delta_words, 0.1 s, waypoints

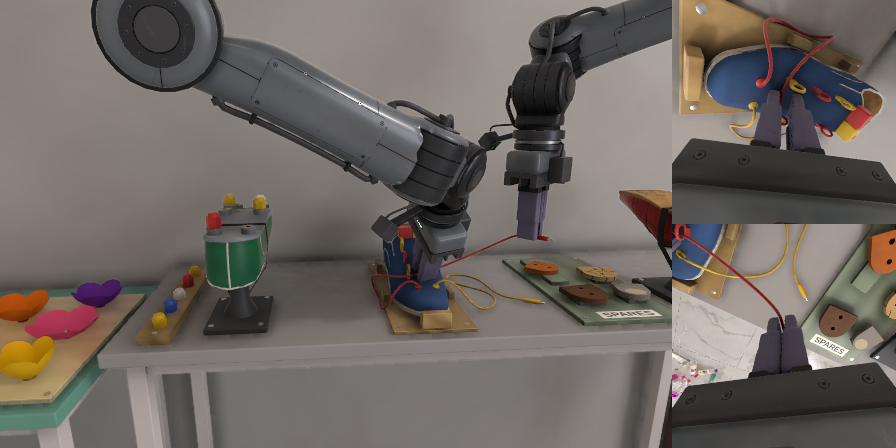R 294 180 663, 0 100 0, 73 0 68, 6. L 135 240 668, -3 84 54, -25 -53 81, 12. Base. Camera 311, 0 24 97, 100 2 0

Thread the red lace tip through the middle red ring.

R right 19 up 44 near 8 cw 6 close 6 L left 1 down 1 away 1 tipaway 0 B500500500
